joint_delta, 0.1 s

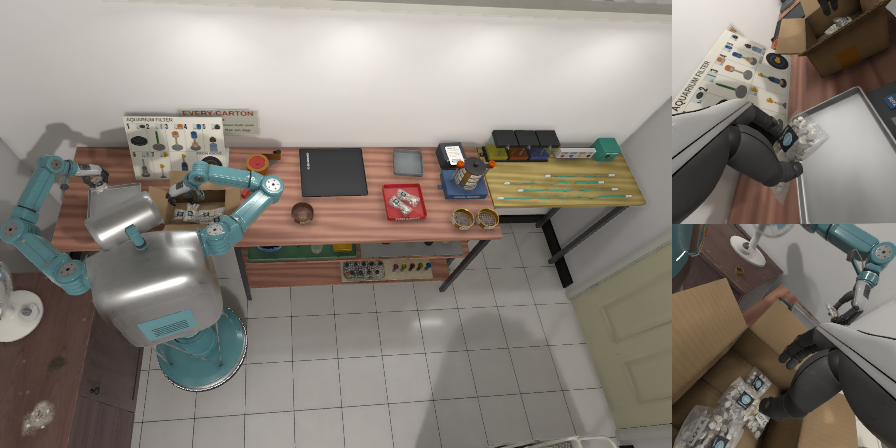R joints 85 61 -66 132 94 -66 -4, 376 -139 150, 0 0 -100, 28 96 0, 56, tips 15 12 125, 21 82 125, 4 82 126. L joints 89 39 -68 78 102 -75 -40, 572 171 145, 1 1 -100, -25 97 0, 20, tips 16 -28 124, 21 -62 125, 4 -63 125. Torso joints 275. Base. Camera -697 -269 1734, 43 -25 -87, -35 -93 10

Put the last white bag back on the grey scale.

R500499500498501499500500i500500500m500500500 L449549495580496536499485t500493498i500503499m500503499 B500500500
